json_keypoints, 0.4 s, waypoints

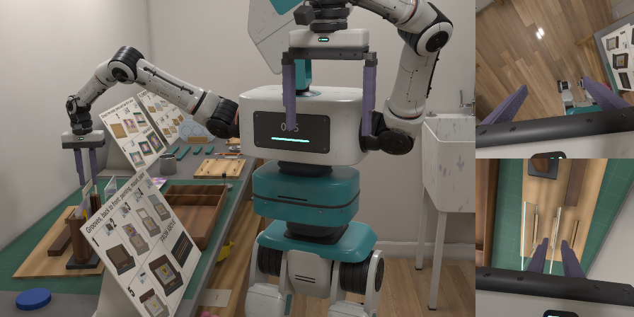R 93 -744 140, 0 0 -100, 47 -88 0, 30. L 466 204 479, 0 0 -100, 0 -100 0, 128. Base. Camera 1379 509 704, -85 -45 -28, -46 89 -4
{"right": {"points": [93.0, -744.4, 259.6, 81.3, -722.3, 139.6, 104.6, -766.3, 139.6]}, "left": {"points": [465.5, 203.6, 599.1, 465.6, 129.6, 479.1, 465.6, 277.6, 479.1]}, "base": [0.0, 0.0, 0.000]}

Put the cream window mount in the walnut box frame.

{"right": {"points": [93.2, -744.3, 259.7, 88.4, -735.4, 139.7, 97.8, -753.1, 139.7]}}
